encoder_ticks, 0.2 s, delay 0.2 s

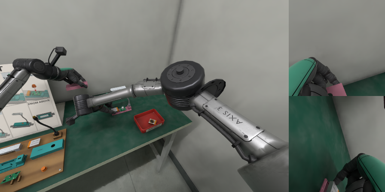R joints 105 -1 -117 71 -128 81 -116, 616 -1 27, 13 -59 -80, 99 15 5, 15, tips 15 25 124, 15 65 126, 7 45 65, -10 43 57, -21 41 52. L joints 70 26 -36 71 53 -63 44, 721 120 144, 9 -58 -81, -99 -14 -1, 20, tips 16 -22 124, 15 -69 126, 6 -45 62, -10 -44 56, -22 -42 51. Torso joints 204. Base. Camera 165 -26 446, 76 -26 -60, -29 -96 5
3245,2031,717,2860,590,2968,726,15,15,25,124,15,65,126,7,45,65,-10,43,57,-21,41,52,2842,2342,1634,2859,2656,1327,2546,20,16,-22,124,15,-69,126,6,-45,62,-10,-44,56,-22,-42,51,204,0,0,2048

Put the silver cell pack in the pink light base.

3241,2040,710,2865,583,2961,731,0,15,31,123,16,59,124,7,45,64,-10,43,57,-21,41,52,2842,2342,1634,2860,2656,1327,2546,5,17,-46,117,18,-46,118,6,-45,62,-10,-44,56,-22,-42,51,204,0,0,2048
